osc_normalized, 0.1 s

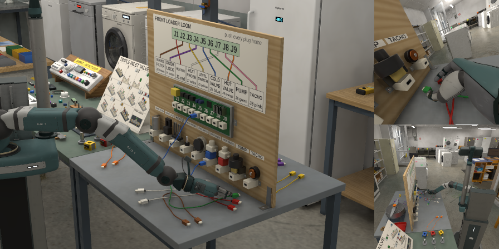R 335 801 36, -28 86 -43, 95 32 1, 18, tips 15 24 124, 15 70 125, 6 43 75. Base. Camera 2172 91 995, -90 27 -33, 29 96 -1

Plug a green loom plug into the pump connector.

[-0.010, 0.055, -0.041, 0.000, 0.006, 0.005, 0.63, 0.000, 0.000, 0.000, 0.000, 0.000, 0.000, 0.000, 0.000, 0.000, 0.000, 0.000, 0.000]
